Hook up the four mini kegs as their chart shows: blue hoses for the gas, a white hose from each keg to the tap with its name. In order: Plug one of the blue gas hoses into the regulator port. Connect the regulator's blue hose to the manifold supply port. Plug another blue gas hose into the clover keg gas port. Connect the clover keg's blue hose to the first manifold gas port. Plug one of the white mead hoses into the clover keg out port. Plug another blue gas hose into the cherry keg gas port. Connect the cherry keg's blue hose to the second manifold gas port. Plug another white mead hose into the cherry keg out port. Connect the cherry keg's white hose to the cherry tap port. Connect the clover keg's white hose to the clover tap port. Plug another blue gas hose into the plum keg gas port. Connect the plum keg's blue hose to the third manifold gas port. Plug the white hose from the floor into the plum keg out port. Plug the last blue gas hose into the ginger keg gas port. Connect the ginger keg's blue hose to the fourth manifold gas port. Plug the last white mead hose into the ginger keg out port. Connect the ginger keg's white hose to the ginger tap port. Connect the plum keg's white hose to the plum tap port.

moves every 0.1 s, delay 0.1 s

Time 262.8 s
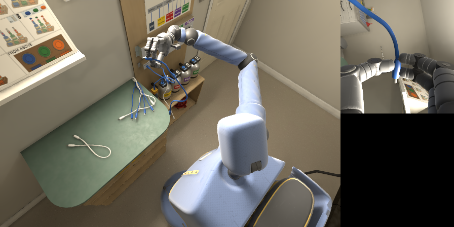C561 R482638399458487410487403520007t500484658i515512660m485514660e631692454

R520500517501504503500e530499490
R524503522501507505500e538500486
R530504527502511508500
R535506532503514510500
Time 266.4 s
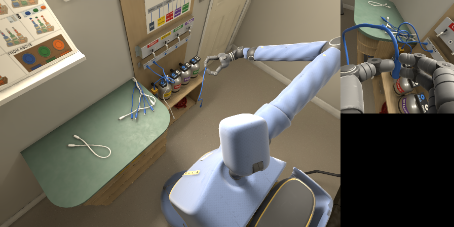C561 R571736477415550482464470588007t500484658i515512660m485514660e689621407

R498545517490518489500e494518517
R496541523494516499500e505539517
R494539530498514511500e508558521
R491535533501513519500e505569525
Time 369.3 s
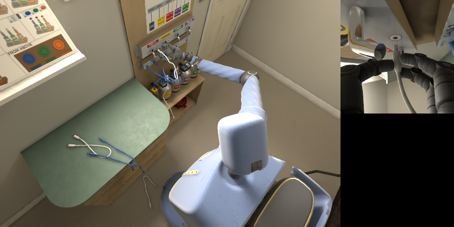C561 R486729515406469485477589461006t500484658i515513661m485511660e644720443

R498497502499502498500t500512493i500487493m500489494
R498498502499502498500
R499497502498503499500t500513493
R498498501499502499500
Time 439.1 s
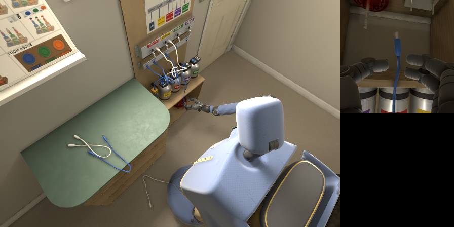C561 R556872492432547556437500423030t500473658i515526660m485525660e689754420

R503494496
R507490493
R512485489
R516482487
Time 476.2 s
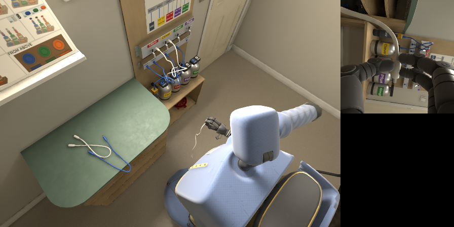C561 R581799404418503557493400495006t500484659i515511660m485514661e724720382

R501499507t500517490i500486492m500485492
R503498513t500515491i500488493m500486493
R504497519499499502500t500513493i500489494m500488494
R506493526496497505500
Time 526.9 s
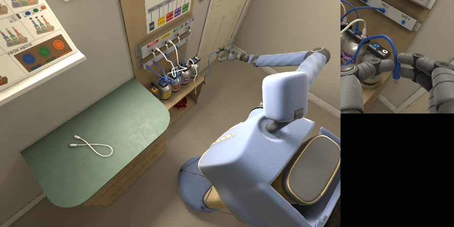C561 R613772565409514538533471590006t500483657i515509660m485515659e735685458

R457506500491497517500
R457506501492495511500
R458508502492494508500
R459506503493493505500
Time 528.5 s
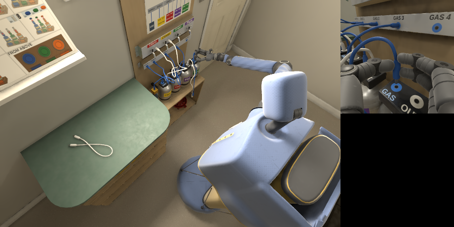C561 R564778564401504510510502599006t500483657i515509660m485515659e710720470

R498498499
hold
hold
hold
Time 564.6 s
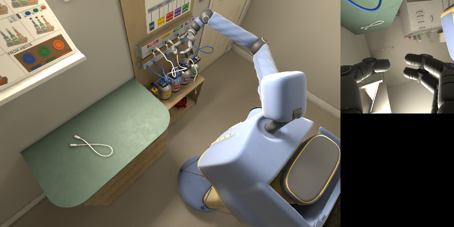C561 R514699469459521411581464454026t500475658i515523660m485524660e651695497

R451520461505502479500
R451528464513504479500
R451533466518505479500
R451535468520507479500
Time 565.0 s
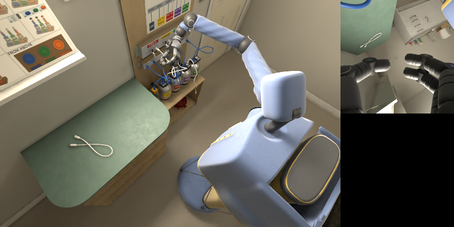C561 R494709453466540415566445448026t500475658i515523660m485524660e628691498

R452536468521508479500
R452536468522509480500
R450535467523510481500
R452535468522511483500e427473483
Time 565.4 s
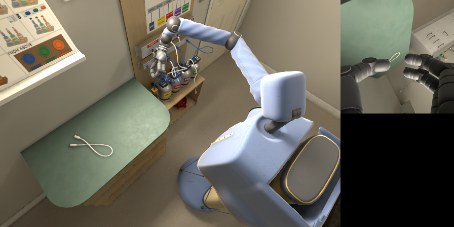C561 R474726440474571434543448427026t500475658i515523660m485524660e600683494

R453534468522511484500e429459479
R457531471521511486500e432446474
R461530473520510488500e436442469
R464524476518510490500e438442463
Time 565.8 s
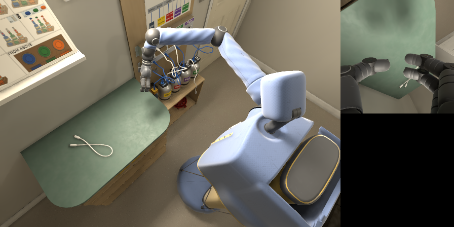C561 R456741427485591461521465409026t500475658i515523660m485524660e572663483

R465525478517510491500e437459458
R465524479516509492500e437478455
R464524480516508493500
R460522483514507494500
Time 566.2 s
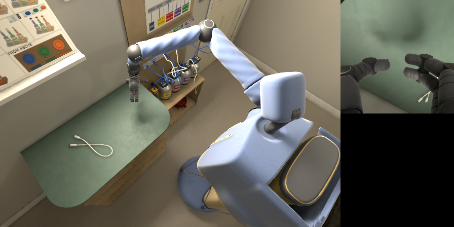C561 R442752419494599484506485401026t500475658i515523660m485524660e546651464

R456521487511506495500
R453519492508505496500e445502442
R450515497e450493439
R454509501503501500500e462491446
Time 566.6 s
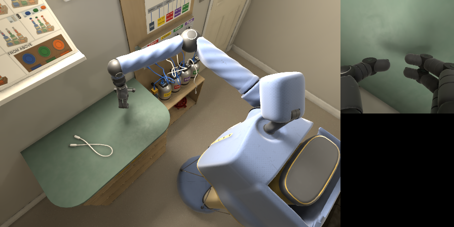C561 R423761414501600498497498400026t500475658i515523660m485524660e524651439

R466505503
R480502502
hold
hold
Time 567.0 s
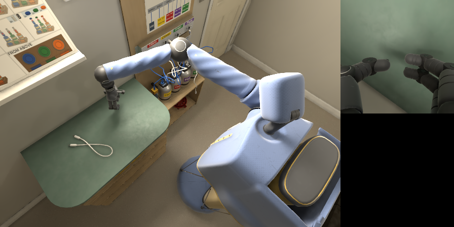C561 R411764415501600500496500400026t500475658i515523660m485524660e516651428

R501499500
hold
hold
R501499499
hold
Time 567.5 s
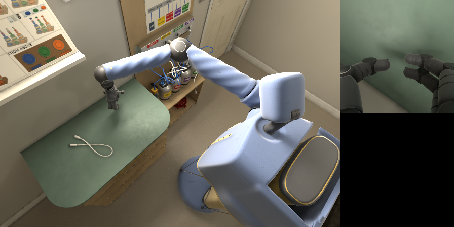C561 R411764415500600500496500400026t500475658i515523660m485524660e517651428

R502500500
R502500501
hold
hold
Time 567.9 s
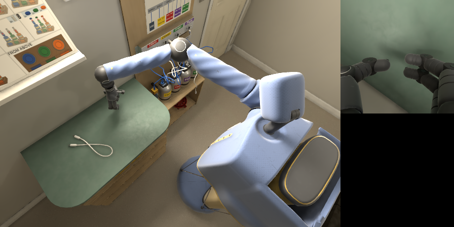C561 R411764415500600500496500400026t500475658i515523660m485524660e517651429

hold
B500501500
B500507500
B499517500
B499528499
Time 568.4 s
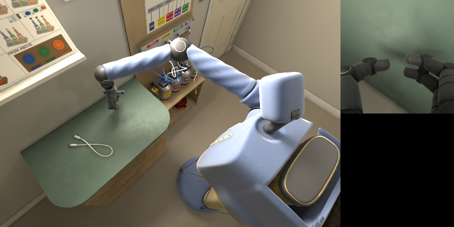C561 R410764415500600500496500400026t500475658i515523660m485524660e516651428

B499537499
B498546500
B498554500
B498560500
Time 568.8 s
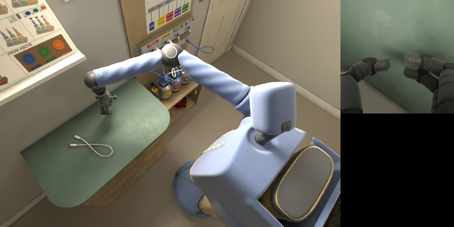C561 R396764401500600500496500400026t500475658i515523660m485524660e502651414

B498565500
B497569500
B497571500
B497571500
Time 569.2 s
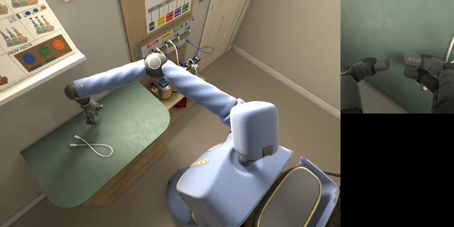C561 R376764381500600500496500400026t500475658i515523660m485524660e482651395

B498570500
B498567500
B498563500
B498557500
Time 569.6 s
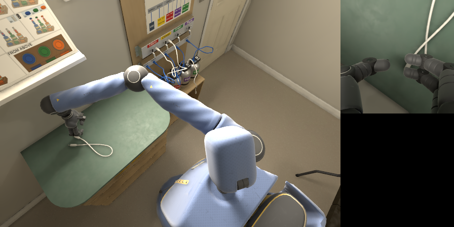C561 R355764362500600500496500400026t500475658i515523660m485524660e462651375

B498549500
B498541500
B499532500
B499521500
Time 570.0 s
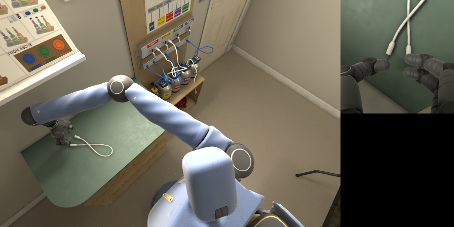C561 R343764350500600500496500400026t500475658i515523660m485524660e449651363

B499511501
hold
hold
hold
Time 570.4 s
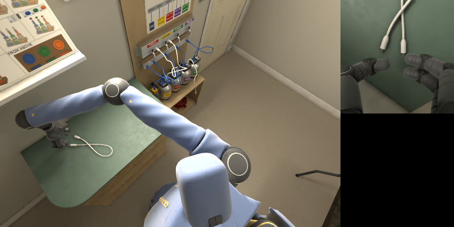C561 R341764348500600500496500400026t500475658i515523660m485524660e447651361

hold
hold
hold
hold
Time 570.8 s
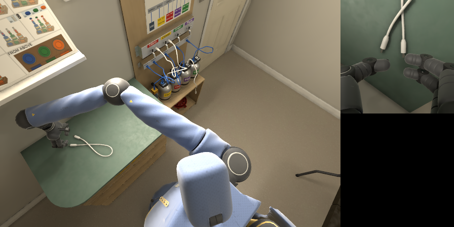C561 R341764347500600500496500400026t500475658i515523660m485524660e447651361

R505507496500498500500
R509516493500497500500
R513527490500495500500
R514531488500494500500t500501500
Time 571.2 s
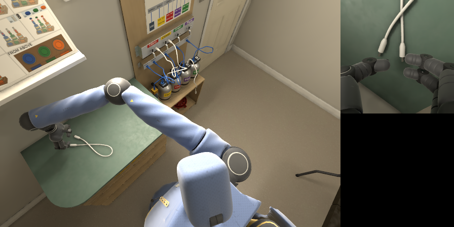C561 R344771346500600500500500400026t500475658i515523660m485524660e448654364

R512531490500495500500i500499500m500499500
R507524493500497501500i500500501m500499500
R503517495500497501500t500502499i500498499m500498499
R502513494500497500500t500500501i500499500m500499500
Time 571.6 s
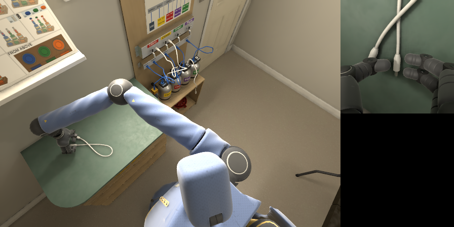C561 R347781343500600500506500400025t500476658i515523660m485523660e449658366

R501508491500495500500t500503499i500497499m500498499
R501505489500493500500t500506497i500495498m500495498
R501502490500493500500t500501500i500500501m500500501
R501501493500495500500t500498501m500501501
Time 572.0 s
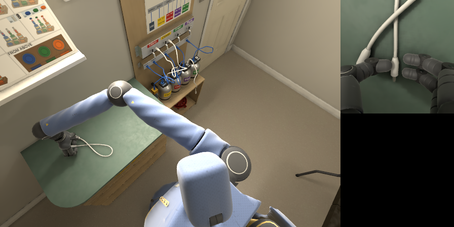C561 R348785339500600500515500401017t500480657i515519659m485520659e448661365

R501500496i500502501
Ri500501500
hold
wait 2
R500499499
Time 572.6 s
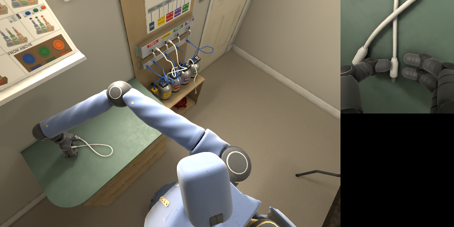C561 R348785338500600500517500401022t500477658i515521660m485521660e448661365

R499499498
Rt500500501
R500498498
hold
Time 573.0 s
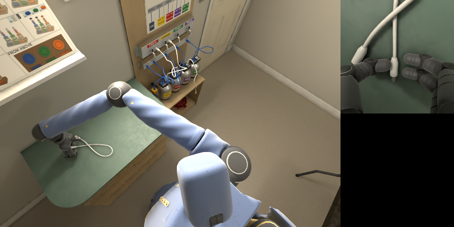C561 R347785338500600500517500401022t500477659i515521660m485521660e447661364

hold
hold
hold
R501500499
R501501499t500500499
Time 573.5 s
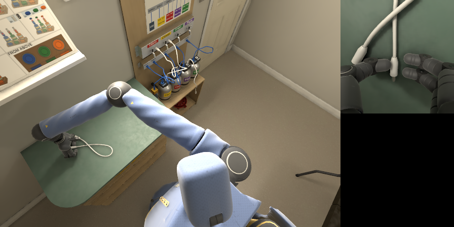C561 R347785338500600500517500401022t500477659i515521660m485521660e447661364

R501502499
hold
R501501499
hold
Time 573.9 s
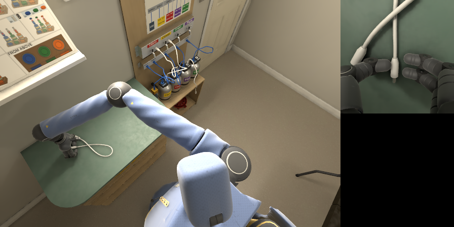C561 R348786338500600500517500401022t500477658i515521660m485521660e447661364

hold
R501500499
Rt500500501
Ri500495500m500495500
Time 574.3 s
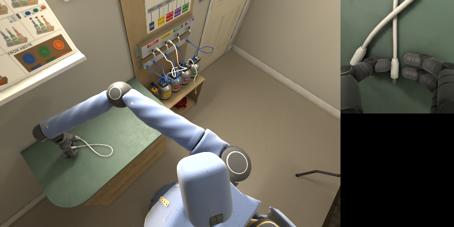C561 R348786338500600500517500401022t500477658i515521660m485521660e447662364

hold
Ri500495500m500495500
Ri500495500m500495500
Ri500495500m500495500
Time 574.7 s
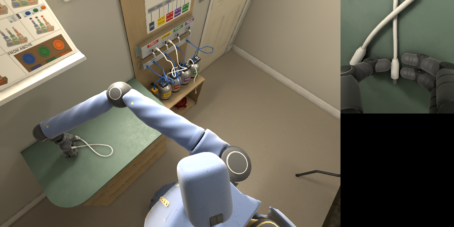C561 R348786338500600500517500401017t500477659i515516660m485516660e447662364

Ri500495500m500495500
Ri500495500m500495500
Ri500495500m500501500
Rt500504499i500499499m500499499
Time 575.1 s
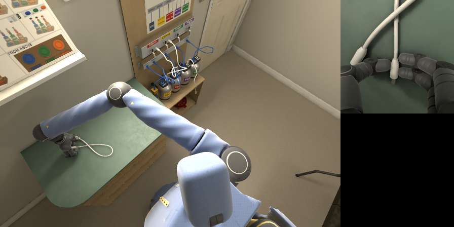C561 R348786338500600500517500401012t500477659i515510660m485512660e447662364

R501500500t500511495i500495496m500494496
Rt500517491i500490493m500487493
Rt500519489i500487492m500484492
R500499499t500518490
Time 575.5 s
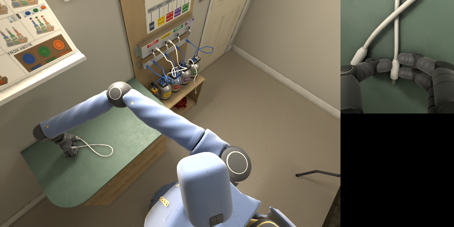C561 R348787338500600500517500401007t500481658i515509659m485512659e448662365

Ri500486493
R500500499
Rm500484492
hold
